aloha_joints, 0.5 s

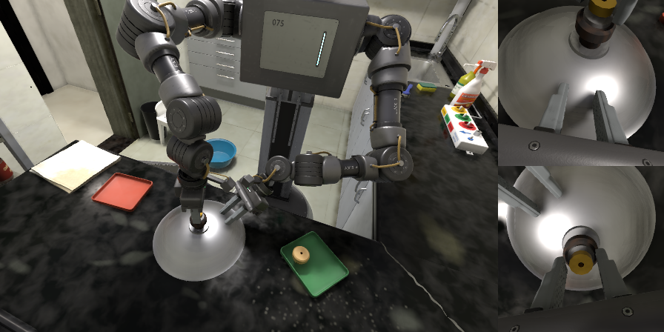R joints 99 10 -124 76 -60 16 -128, 597 -145 874, 0 0 -100, 96 28 0, 35. L joints 46 15 -74 95 -26 -43 -115, 543 -83 813, 50 -59 -64, -76 -65 0, 30. Torso joints 734. Camera 958 59 1418, -72 -15 -68, -26 96 6
[0.797, 0.260, -1.283, 1.655, -0.455, -0.748, -2.003, 0.27, 1.724, 0.173, -2.167, 1.329, -1.048, 0.276, -2.238, 0.32, 0.734]

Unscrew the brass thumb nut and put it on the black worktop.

[0.797, 0.256, -1.283, 1.643, -0.464, -0.743, -1.998, 0.27, 1.629, 0.215, -1.949, 1.271, -1.238, 0.162, -1.092, 0.32, 0.733]
